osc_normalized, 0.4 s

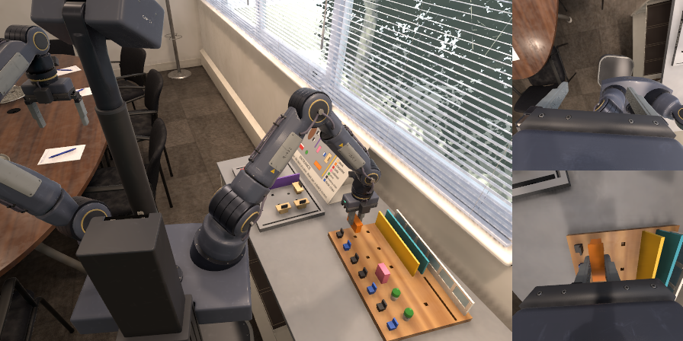R 196 -623 104, 0 -1 -100, 15 -99 1, 23. L 277 269 514, 0 0 -100, 0 -100 0, 110. Base. Camera -568 -225 958, 79 -5 -62, -8 -100 -2

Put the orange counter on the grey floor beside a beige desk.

[0.294, 0.579, 0.153, 0.001, -0.002, 0.039, 1.00, -0.001, 0.002, 0.000, 0.000, 0.000, 0.000, -1.00, 0.000, 0.000, 0.000]
